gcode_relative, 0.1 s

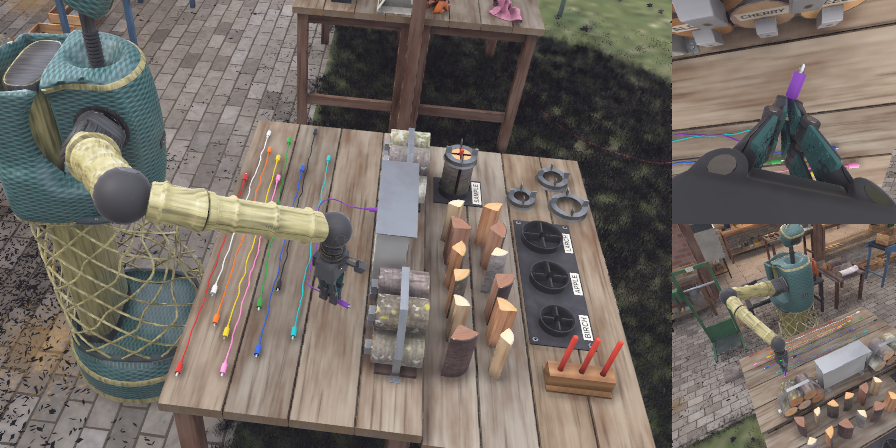R 732 -522 139, 0 0 -100, -50 -87 0, 5. Base. Camera 710 -1628 1405, 2 74 -68, 100 2 5

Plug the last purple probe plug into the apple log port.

G91 G1 X-0.9 Y-8.8 Z4.2 A0.1 B0.0 C6.6 S0.5
